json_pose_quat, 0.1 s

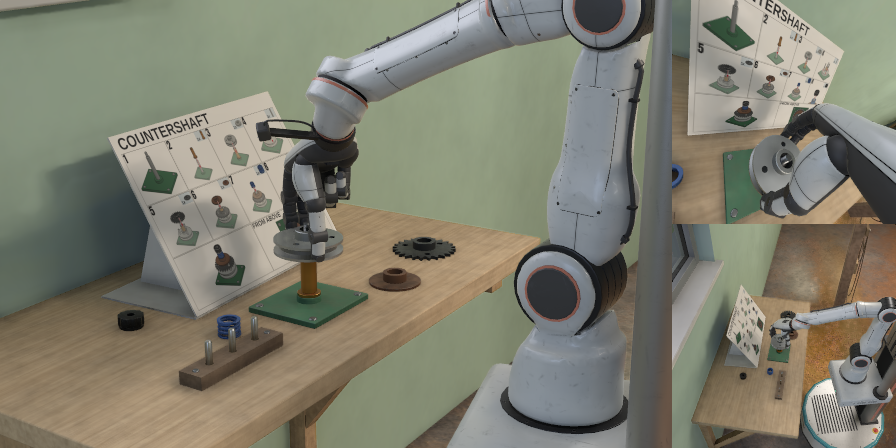R 499 -179 118, 0 0 -100, 58 -81 0, 99, tips 21 6 177, 34 126 178, 9 127 178, -15 61 79, -31 60 72. Base. Camera -124 1343 652, 34 -89 -30, -94 -35 -2
{"arm": {"position": [0.499, -0.179, 0.118], "rotation": [0.001, 0.952, 0.307, 0.002], "gripper": 0.099, "thumb": [0.021, 0.006, 0.177], "index": [0.034, 0.126, 0.178], "middle": [0.009, 0.127, 0.178], "ring": [-0.015, 0.061, 0.079], "little": [-0.031, 0.060, 0.072]}, "base": [0.000, 0.000, 0.000]}

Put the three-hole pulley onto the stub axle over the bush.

{"arm": {"position": [0.499, -0.179, 0.115], "rotation": [0.001, 0.952, 0.307, 0.003], "gripper": 0.085, "thumb": [0.023, 0.042, 0.174], "index": [0.033, 0.109, 0.177], "middle": [0.009, 0.107, 0.176], "ring": [-0.014, 0.060, 0.079], "little": [-0.030, 0.059, 0.072]}}
